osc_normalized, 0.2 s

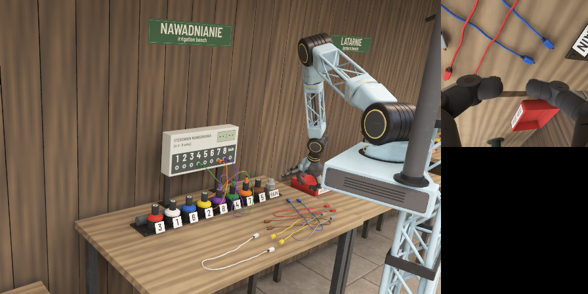R 505 -531 127, 19 -31 -93, 98 -3 21, 26, tips 0 -26 158, 30 125 157, 0 24 160, -30 125 157. Camera -219 1374 868, 53 -80 -28, -82 -57 8

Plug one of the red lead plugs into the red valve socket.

[-0.269, -0.159, -0.133, -0.055, 0.099, -0.319, 0.66, 0.000, 0.000, 0.000, 0.000, 0.000, 0.000, 0.000, 0.000, 0.000, 0.000, 0.000, 0.000]
